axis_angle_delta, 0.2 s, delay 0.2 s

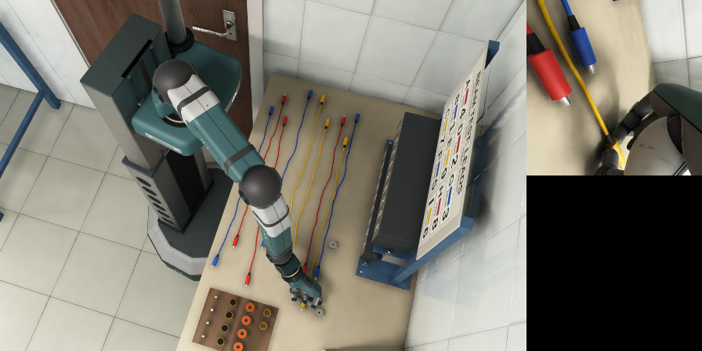R 578 -251 820, 10 -52 -85, 98 18 1, 2, tips 18 34 106, 18 58 107, 7 44 69. Base. Camera 575 -499 2420, -18 33 -93, 88 47 -1

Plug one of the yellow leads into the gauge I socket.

position: 0.0 0.3 1.8; rotation: -0.26 0.40 0.88 1.2; gripper: 0.0; thumb: 0.1 1.3 -0.7; index: 0.3 -1.4 -0.8; middle: 0.0 0.0 -0.4
base: 0.0 0.0 0.0
